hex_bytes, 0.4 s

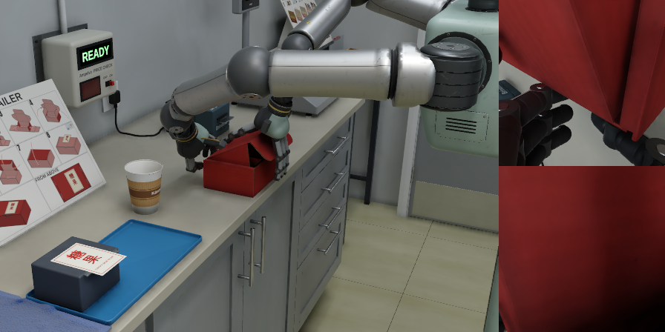R 34 623 1596, -32 94 15, 85 35 -38, 126, tips 0 -93 134, 23 74 147, 0 74 147, -23 74 147. L -111 638 1624, 21 71 67, -34 70 -63, 16, tips 0 18 144, 23 -16 146, 0 -16 147, -23 -16 146. Base. Camera 1598, 1 37 93, 100 -2 0

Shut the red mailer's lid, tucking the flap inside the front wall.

8026ED6FA7E27FB8000008007EB7F18007F2805800800800800800800800800800800800800E0C800800800800800800800800800800800800800800800
